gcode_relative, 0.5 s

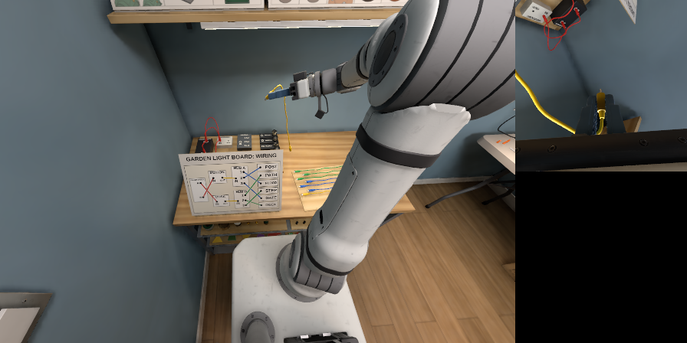R 539 53 461, 30 88 -37, -84 43 34, 11. Base. Camera -3 145 772, 59 -4 -80, -7 -100 0

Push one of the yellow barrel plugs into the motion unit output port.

G91 G1 X9.1 Y16.6 Z-15.6 A-0.2 B-1.2 C1.5 S0.0
